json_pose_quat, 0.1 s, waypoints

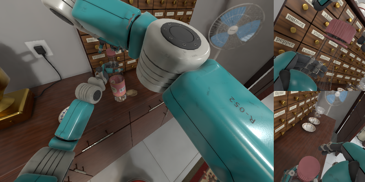R 481 -27 262, 49 12 -86, 19 -98 -2, 63, tips 10 -9 81, 16 69 82, 4 70 83, -6 27 41, -14 26 37. L 498 -43 192, 32 -95 0, -93 -31 -18, 31, tips 12 0 83, 14 -42 83, 4 -40 83, -8 -46 81, -19 -65 70. Camera 133 -22 376, 70 -20 -68, -27 -96 0
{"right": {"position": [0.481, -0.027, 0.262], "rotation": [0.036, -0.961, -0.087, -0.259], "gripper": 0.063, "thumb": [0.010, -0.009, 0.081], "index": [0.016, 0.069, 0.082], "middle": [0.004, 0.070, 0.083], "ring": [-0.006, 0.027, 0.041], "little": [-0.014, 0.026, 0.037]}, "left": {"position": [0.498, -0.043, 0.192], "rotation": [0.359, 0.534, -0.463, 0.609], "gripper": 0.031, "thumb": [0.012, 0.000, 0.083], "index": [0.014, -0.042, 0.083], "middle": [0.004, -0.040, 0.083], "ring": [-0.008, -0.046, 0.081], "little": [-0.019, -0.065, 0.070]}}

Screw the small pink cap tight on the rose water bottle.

{"right": {"position": [0.480, -0.028, 0.264], "rotation": [0.061, -0.951, -0.118, -0.278], "thumb": [0.010, -0.008, 0.081], "index": [0.016, 0.070, 0.082], "middle": [0.004, 0.071, 0.082], "ring": [-0.006, 0.026, 0.044], "little": [-0.014, 0.026, 0.040]}, "left": {"position": [0.498, -0.043, 0.189], "rotation": [0.364, 0.532, -0.464, 0.608], "gripper": 0.017, "thumb": [0.010, -0.012, 0.084], "index": [0.013, -0.034, 0.080], "middle": [0.003, -0.037, 0.082], "ring": [-0.008, -0.043, 0.080], "little": [-0.019, -0.065, 0.069]}}
